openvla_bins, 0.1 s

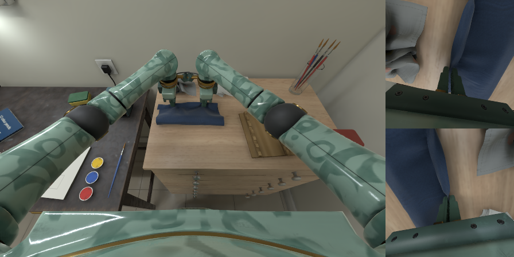R 52 -114 652, 0 48 88, 0 -88 48, 2. L -91 -118 653, -1 47 88, 0 88 -47, 7. Base. Head 0 58. Camera 1339, 0 -53 -85

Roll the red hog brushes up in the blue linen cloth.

128 127 128 128 128 128 40 128 128 128 128 128 128 40 128 128 128 128 128
